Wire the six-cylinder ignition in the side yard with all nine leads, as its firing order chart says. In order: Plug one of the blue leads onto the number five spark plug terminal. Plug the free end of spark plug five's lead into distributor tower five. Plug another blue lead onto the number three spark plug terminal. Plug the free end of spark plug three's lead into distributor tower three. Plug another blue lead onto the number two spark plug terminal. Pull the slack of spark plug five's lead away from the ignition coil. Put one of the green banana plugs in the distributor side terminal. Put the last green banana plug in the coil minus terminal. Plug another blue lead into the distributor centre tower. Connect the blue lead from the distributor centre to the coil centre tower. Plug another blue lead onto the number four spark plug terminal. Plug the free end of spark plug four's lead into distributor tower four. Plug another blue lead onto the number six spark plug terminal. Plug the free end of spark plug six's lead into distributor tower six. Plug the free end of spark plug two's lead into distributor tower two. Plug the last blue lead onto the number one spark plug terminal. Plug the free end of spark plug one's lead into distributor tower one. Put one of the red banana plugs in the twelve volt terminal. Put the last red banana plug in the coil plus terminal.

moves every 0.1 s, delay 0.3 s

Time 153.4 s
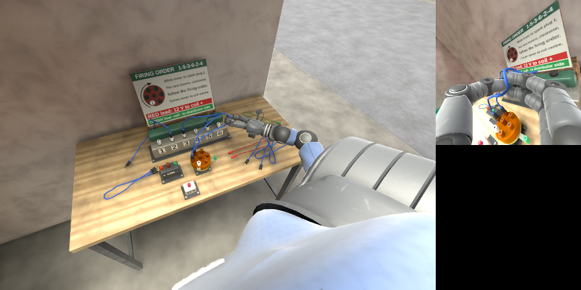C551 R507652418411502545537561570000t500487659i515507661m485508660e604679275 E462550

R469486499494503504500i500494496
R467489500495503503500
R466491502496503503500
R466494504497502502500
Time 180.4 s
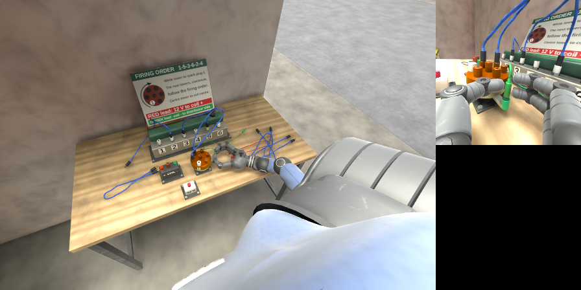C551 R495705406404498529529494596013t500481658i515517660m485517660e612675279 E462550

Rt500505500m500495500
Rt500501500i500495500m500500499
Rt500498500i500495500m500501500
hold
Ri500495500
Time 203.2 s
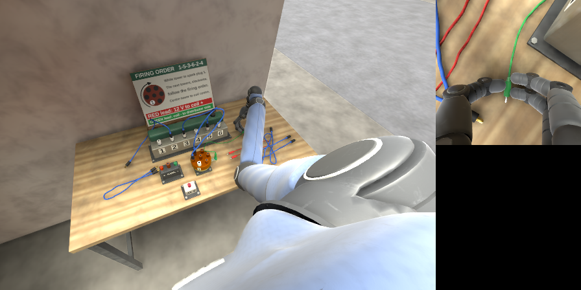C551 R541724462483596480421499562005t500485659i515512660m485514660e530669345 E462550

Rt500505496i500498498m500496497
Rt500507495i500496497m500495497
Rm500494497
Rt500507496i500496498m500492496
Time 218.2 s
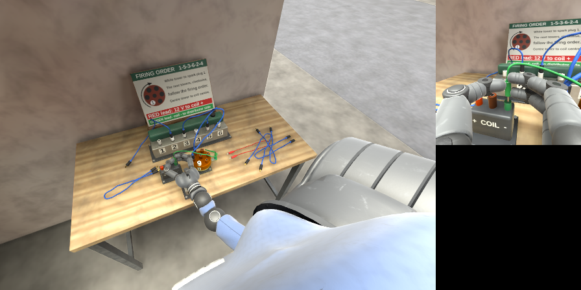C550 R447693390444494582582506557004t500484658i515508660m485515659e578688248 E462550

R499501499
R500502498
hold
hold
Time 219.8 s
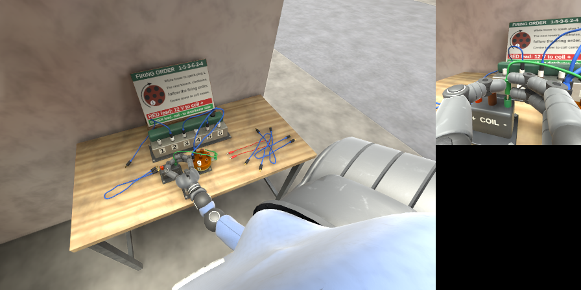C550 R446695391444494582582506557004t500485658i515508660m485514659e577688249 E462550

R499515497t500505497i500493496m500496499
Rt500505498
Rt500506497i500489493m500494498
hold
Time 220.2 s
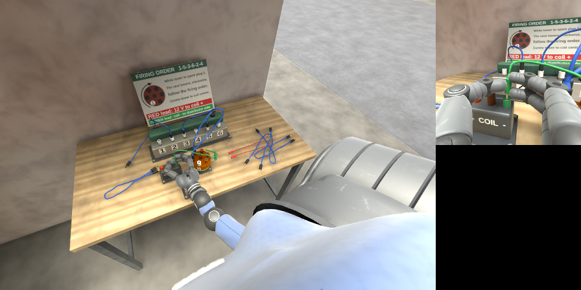C550 R446696392444493582582506557003t500486658i515511664m485514660e577689250 E462550

Ri500488491
Rt500506496i500487491m500493497
Rt500507496i500486490
R499509496m500492496
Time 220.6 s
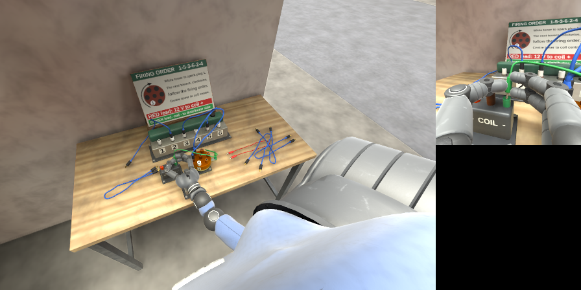C550 R446696392444493583583505556004t500487658i515512666m485514660e577689249 E462550

R499505496t500508495
R500502497m500491496
R500499498t500509495i500485490
R500498499t500510494i500488492m500491496
R500497500t500511493i500493496m500489495
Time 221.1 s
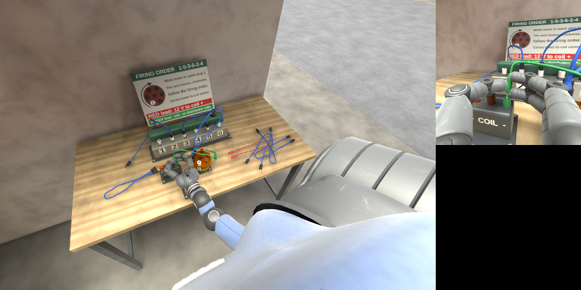C550 R446696392444494583582506556003t500487658i515510664m485514660e577689249 E462550

R498497501i500495497
R497498502
R498499501t500509494m500490496
R500500500i500496498
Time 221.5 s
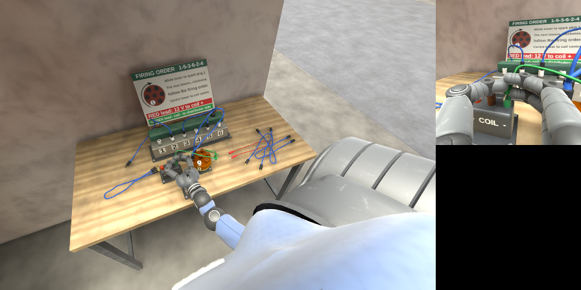C550 R447695392444494582582506557000t500488658i515500657m485513660e577689249 E462550

hold
R500499499
hold
hold
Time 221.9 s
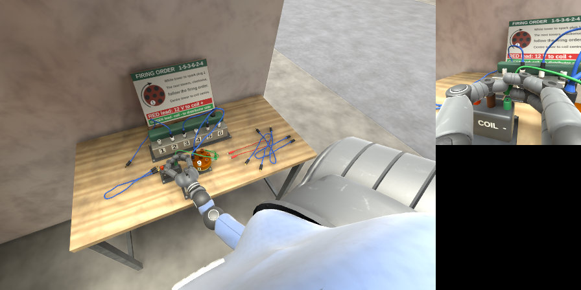C550 R446695392444494583582506556000t500489658i515500657m485513660e577689249 E462550

hold
R501489497
R503479494e508498499
R509476483499500499500e515494490
R516478472499500498500e522490479
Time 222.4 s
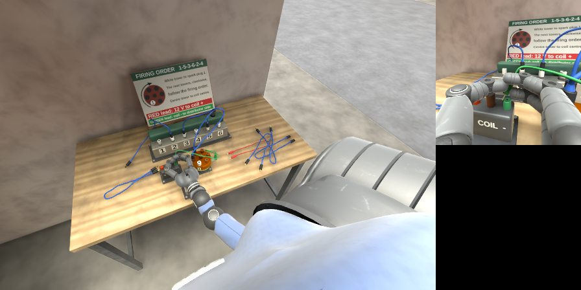C550 R446692392444494583582506556000t500489658i515500657m485512660e577689249 E462550

R522480466500500497500e527487474
R527485467501501496500t500510494m500490495e530484473
R534492472503502491500
R539498479504503486500
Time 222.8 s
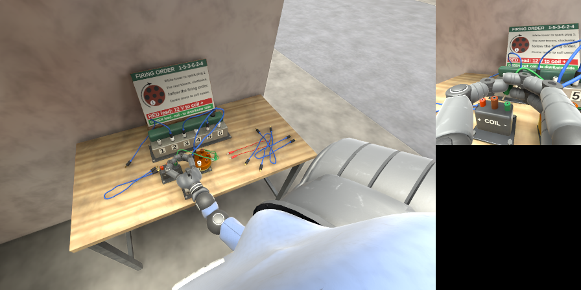C550 R454684380444498583583503556000t500489658i515500657m485512660e586685241 E462550

R541503486504503482500
R542506492504504479500
R540508499503505476500
R538509505501506474500
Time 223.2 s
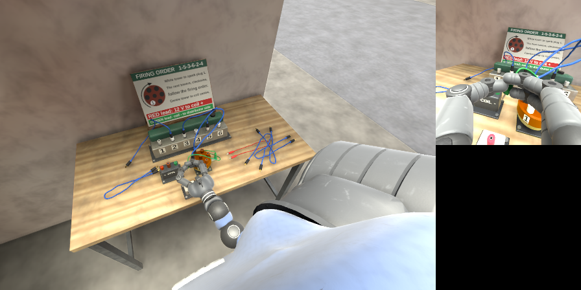C550 R469684373447505585584485553000t500489658i515500657m485513660e600676231 E462550

R535511513498507474500
R532512519496508473500
R528513524495509473500
R525513528494509474500e460522508
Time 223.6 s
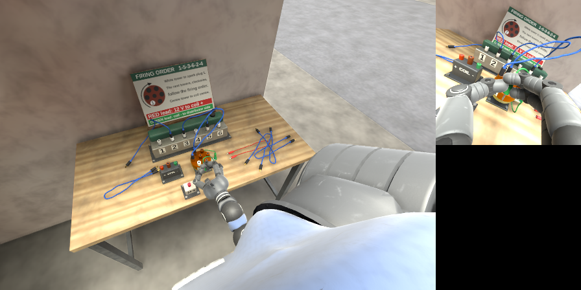C550 R487689375459522589576453546000t500489658i515500657m485513660e605672227 E462550

R523513531492506475500
R521512532490503476500
R520511533488499478500
R518510533487496479500
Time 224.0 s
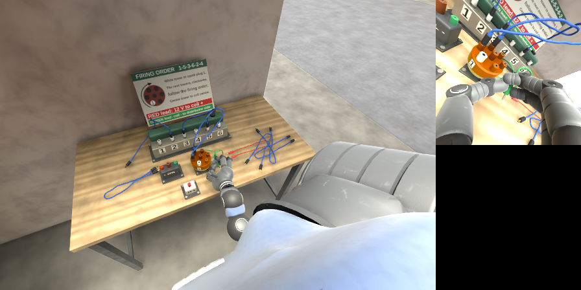C550 R502696389484544588554429545000t500489658i515500657m485513660e593679231 E462550

R518509535487494480500
R517508534486493482500
R516508533485491484500
R516506533485490485500
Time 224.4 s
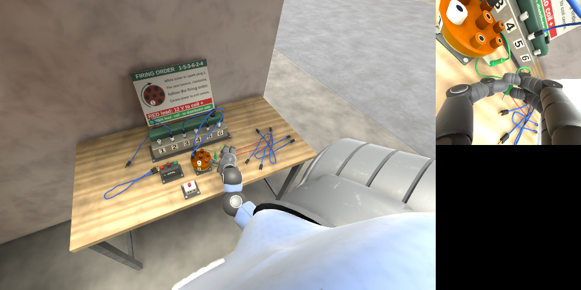C550 R510701401493560579530425559000t500489658i515500657m485513660e586686249 E462550

R516505531486489487500
R515504528486488488500
R514505526486487489500
R514505529486486491500
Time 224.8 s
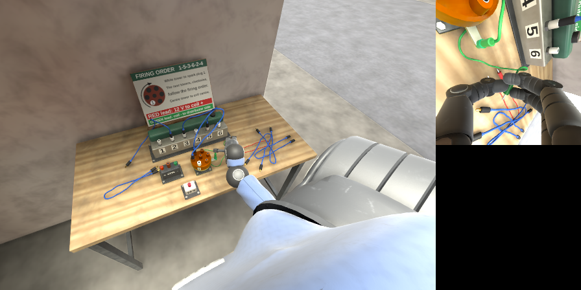C551 R517705416498577564503436577000t500489658i515500657m485513660e583688269 E462550

R513507530485485492500
R513506531485484492500
R514506531485484493500
R515505530486485495500
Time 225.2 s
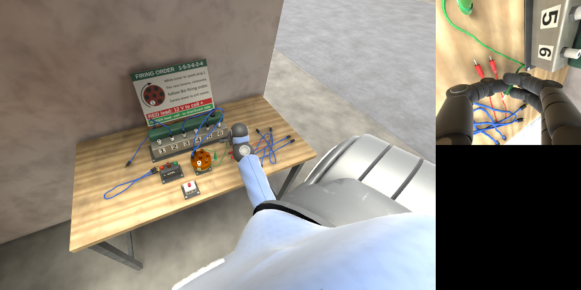C551 R524709429499590545477456587000t500489658i515500657m485513660e552694279 E462550

R514504529486484496500
R513504528486483497500
R512504529486483498500
R512504528487484499500
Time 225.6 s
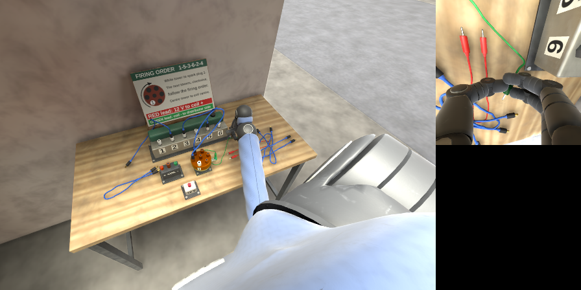C551 R532713443498598520449482584000t500489658i515499657m485513660e537690302 E462550

R511503524489486500500
R509502518491489501500
R505500510495493500500
hold
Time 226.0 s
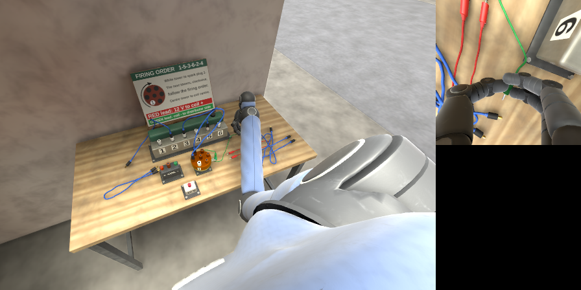C551 R537716453496600502432496573000t500489658i515499657m485513660e533682324 E462550

hold
hold
hold
hold
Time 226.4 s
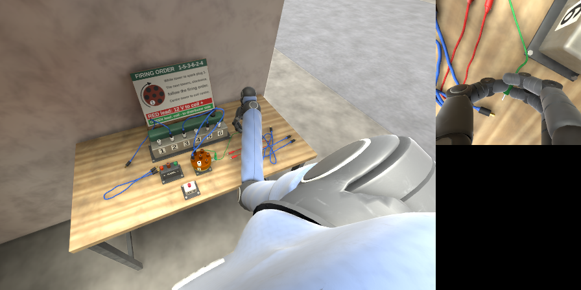C551 R538716456496600497428500569000t500489658i515499657m485513660e533679330 E462550

hold
R500498499
hold
hold
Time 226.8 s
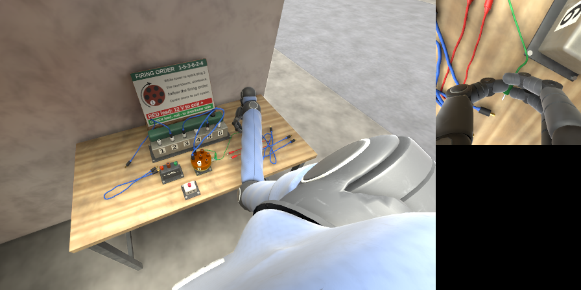C551 R538716456496600497428499569000t500489658i515499657m485513660e533679330 E462550

R500501498
R500506498
R500512497
R500515497
R500514497
R500510497
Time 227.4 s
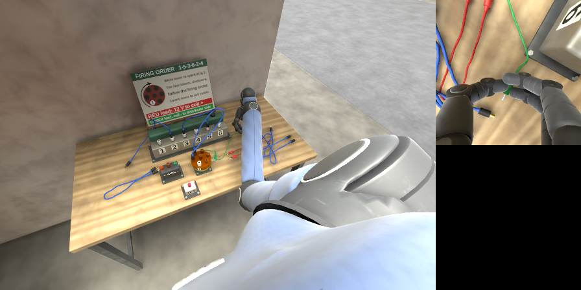C551 R538719456496600497428499569000t500489658i515499657m485513660e534679329 E462550

R500505497500500500500
Rt500511493i500495498m500488495
hold
R500500499
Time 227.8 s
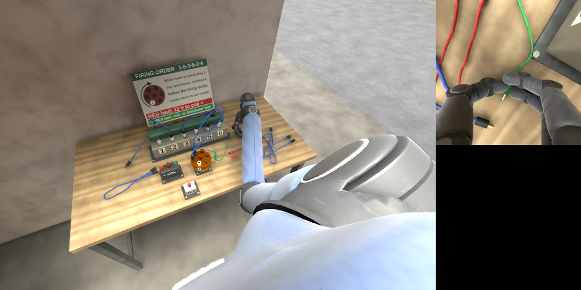C551 R538724455496600497428500569000t500489658i515499657m485513660e534680328 E462550

hold
hold
hold
hold
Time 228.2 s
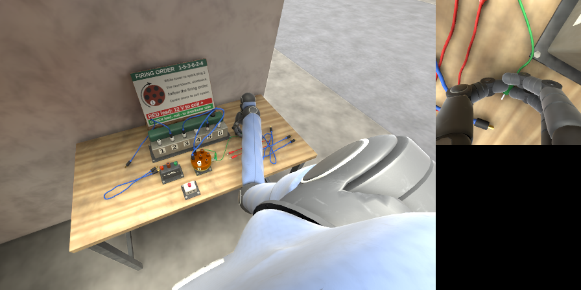C551 R538725455496600497428499569000t500489658i515499657m485512661e534680328 E462550

Rt500510494i500496498m500490495
Rt500504498i500498499m500496498
Rt500499500i500501500m500501500
Rt500498500i500502500m500502500
Rt500497500i500503500m500503500
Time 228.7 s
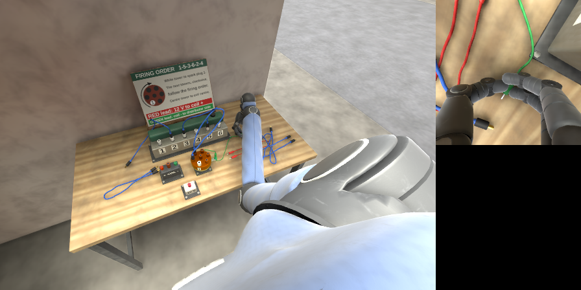C551 R538725455496600497428499569000t500489659i515499657m485512661e534680328 E462550

Rt500496500i500505500m500504500
Rt500490501i500516501m500510499
Rt500483500i500526502m500520499
Rt500479503i500538505m500530506
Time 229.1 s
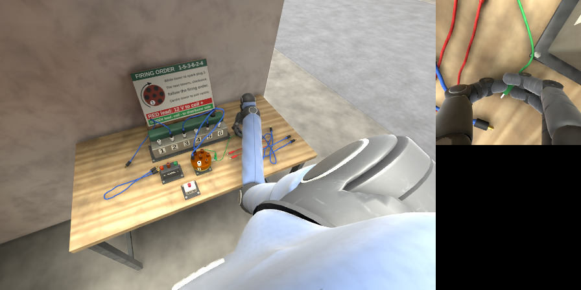C551 R538725455496600496428500569000t500486659i515501657m485515661e534680328 E462550

Rt500480511i500552517m500529517
Rt500483515i500546516m500522518
Ri500535512m500519516
Rt500493507i500522505m500520511
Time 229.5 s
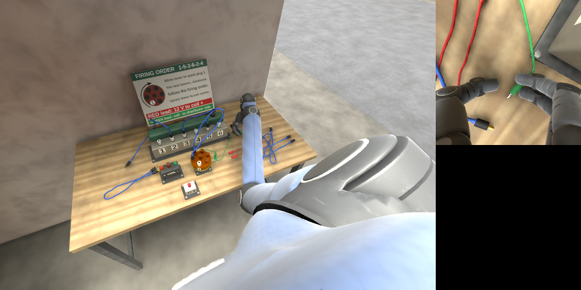C551 R538724455496600497428499569048t500465662i515536664m485536664e534680328 E462550

Ri500508503m500524508
Rt500494501i500491502m500528507
Rt500492500i500495502m500524505
Rt500494501i500487501m500516502
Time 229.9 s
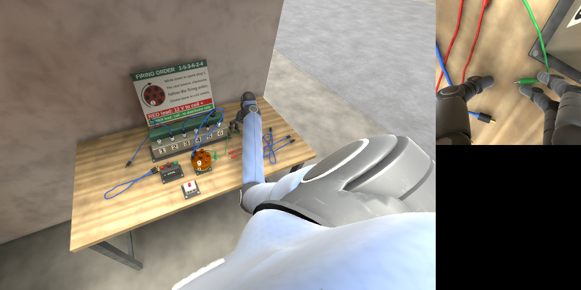C550 R538721457497600499428498569068t500461674i515570676m485533676e535680330 E462550

Ri500487500m500514501
Ri500487500m500513501
R499511497i500486501
R499507496i500486501
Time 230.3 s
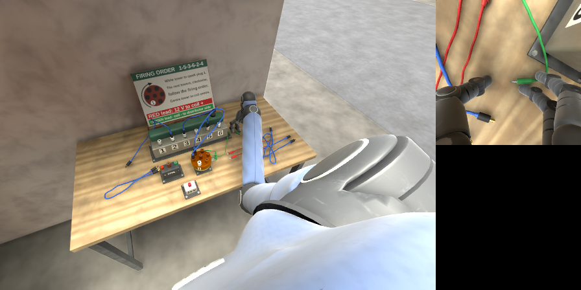C550 R538721458496600499428498569071t500456673i515563677m485535675e534680330 E462550

R500500496i500486501
R500494496499500500500i500487500
R499487496t500505498i500498500m500499498
R499481497t500500501i500496499m500502500
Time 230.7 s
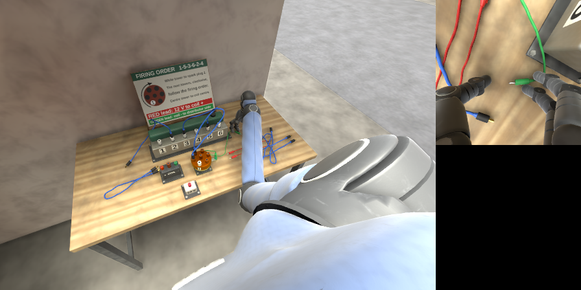C551 R538721456496600498428498569072t500454675i515555678m485541676e534680329 E462550

R500482498
R500487498t500497501
R500492499
hold
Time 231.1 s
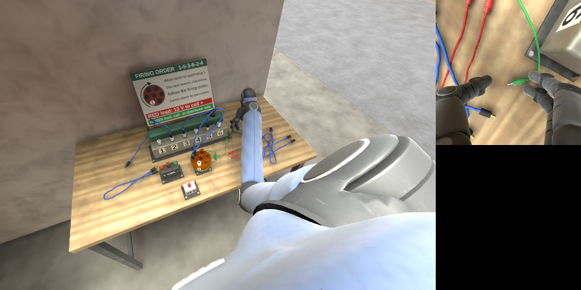C551 R538715455496600498428499569069t500454675i515548677m485544676e533680329 E462550

hold
hold
hold
hold
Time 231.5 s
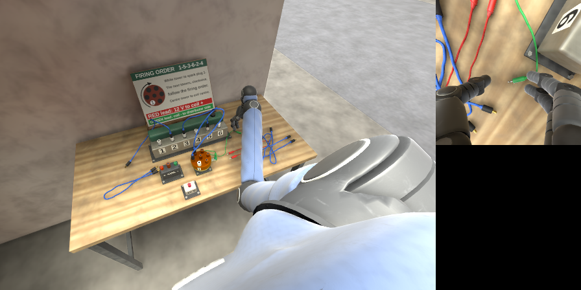C551 R538714455496600497428499569070t500453675i515546677m485545676e533679329 E462550

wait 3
R499498500501507500500t500505493i500493490m500493490
R498497501501515500500t500510488i500487483m500488484
R497498503501522500500t500512485m500489485
R496498504500528500500t500510489i500490491m500490491
R495499505500532500500i500490497m500490497
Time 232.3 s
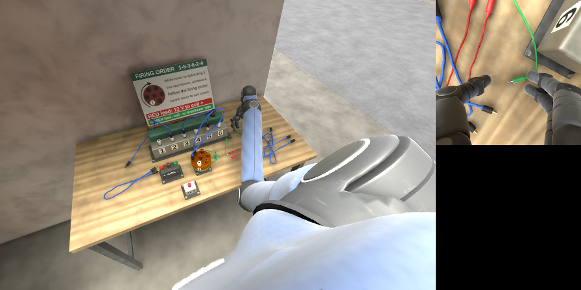C551 R538714456496600498433498575063t500456672i515541672m485541672e533679329 E462550

R495500506500533499500t500503498i500488500m500488500
R495501506499533499500t500502500i500495500m500495500
R495501505499532500500t500505500i500495500m500495500
R495502505500532500500t500507500i500497500
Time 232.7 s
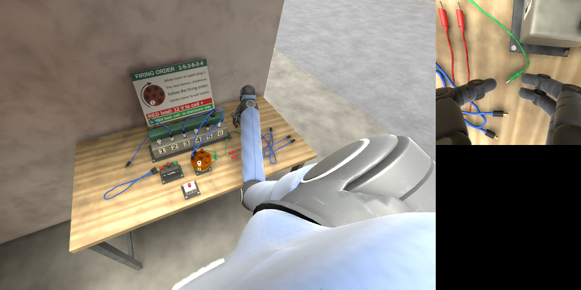C551 R535714459495600500478499598035t500469658i515526660m485526660e537679330 E462550

R496503504501530500500t500505500
R496503502501524500500t500504500
R497502501500517500500t500504500
R498500501500509500500t500502499i500497499m500497499
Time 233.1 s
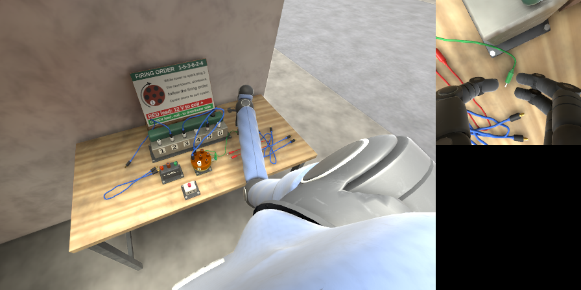C551 R534715461496600501522500598026t500473658i515522660m485522660e540678332 E462550

Rt500502500i500500499m500499500
Rt500502499i500498499m500497499
Rt500501501i500501501m500501501
R500499498i500501501
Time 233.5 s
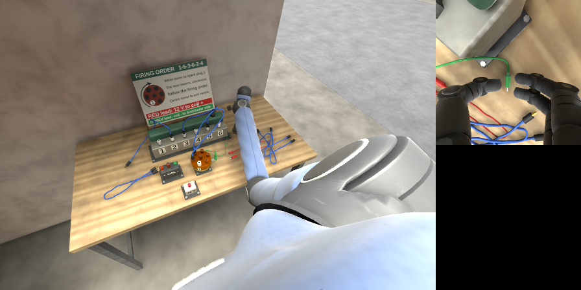C551 R533717462496600502543500590020t500477658i515520660m485520660e541678333 E462550

R500505497
R499512497500499500500m500501500
R499516497500498500500
R499515498
R500511498
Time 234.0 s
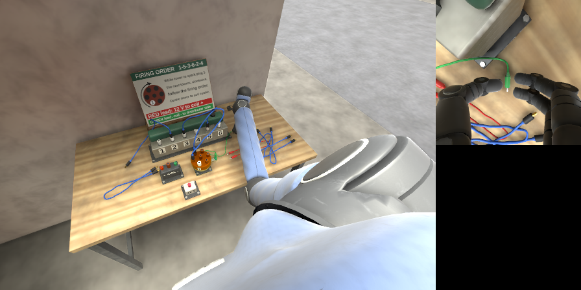C551 R533720462496600502542500591020t500478659i515520660m485520660e540678332 E462550

R500506499
R500501499
hold
hold
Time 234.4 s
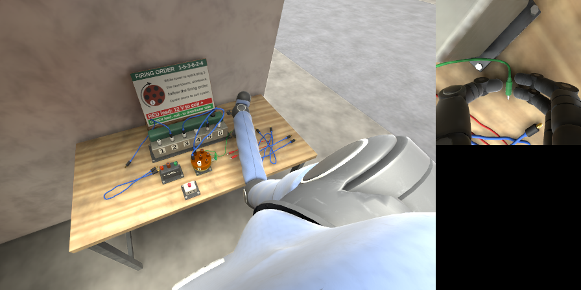C551 R533725462496600502541500591019t500478659i515520660m485520659e539679331 E462550

R499499498500498500500t500505500i500495500m500496501
R499499498500497501500
R499499498501498501500i500495500m500496501
R499499498501499500500t500504500i500495500m500496501
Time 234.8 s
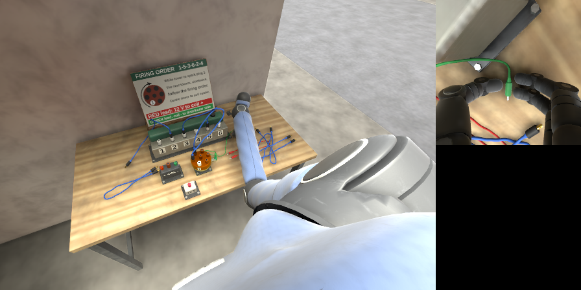C551 R532725462496600502540500592018t500479659i515520660m485520659e539679331 E462550

Rt500503500i500495500m500496501
Rt500503500i500495500m500496501
R500499499t500498500i500495500m500501501
Ri500494499m500502500
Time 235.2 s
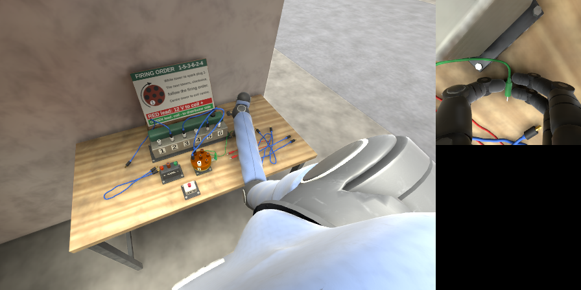C551 R532725462496600503538499593008t500484659i515514660m485516660e539679331 E462550

Ri500494499
Ri500494499
Ri500494500
Rt500502499i500498498m500499500
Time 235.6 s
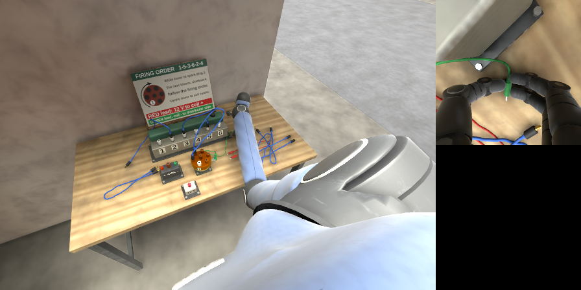C551 R532725462496600503538499593007t500483659i515509661m485515659e539679331 E462550

Rt500506498i500497497m500497499
Rt500509496i500495496m500494498
Rt500509496i500493496m500494498
R500498498
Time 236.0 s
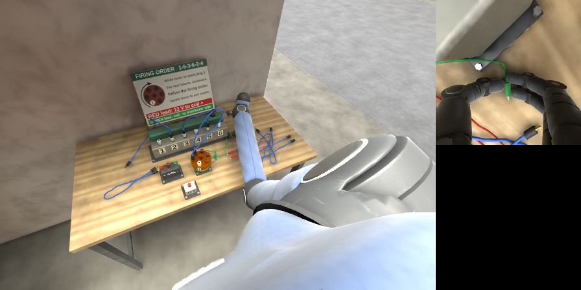C551 R532725462495600503538499593007t500482659i515507661m485516659e538679331 E462550

R500494498m500494498
R500490499
R500486499t500508496
R500485499
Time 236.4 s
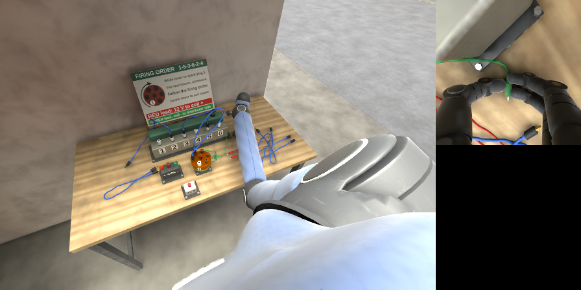C551 R532725462495600503538499593003t500485658i515507660m485515659e539679330 E462550

R500486499
R500488499i500493496m500494497
R500492499
hold
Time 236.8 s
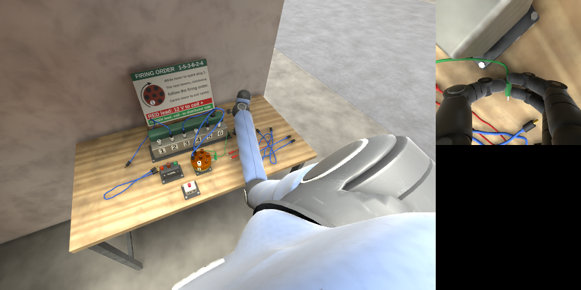C551 R532720462495600503538499593003t500485658i515507660m485514660e540679331 E462550

hold
hold
R502495488502504499500t500512493i500490494m500490495
R505491477506508498500t500515491i500487493m500488494
R509488468510512498500i500487492
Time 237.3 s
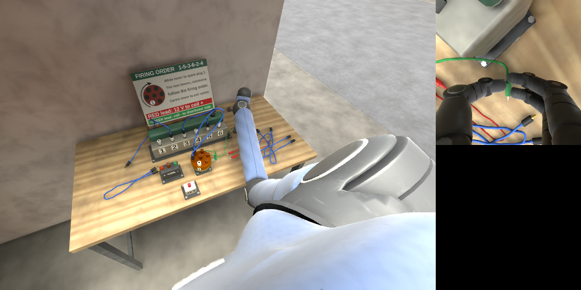C551 R532718462495600503538499593003t500485658i515507660m485514660e540678332 E462550

R510485462512514498500m500487494
R510485459512515498500i500488493
R509486459513515499500
R507486459514514500500t500514491
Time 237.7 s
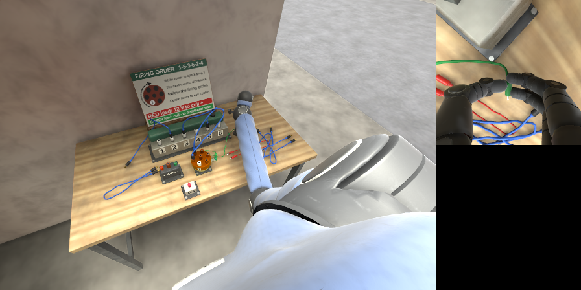C551 R535714452499599514550488586001t500487658i515505660m485514660e549686314 E462550

R506486459514513501500i500488493
R505486459515513501500
R504485459516512502500
R502485460516510503500
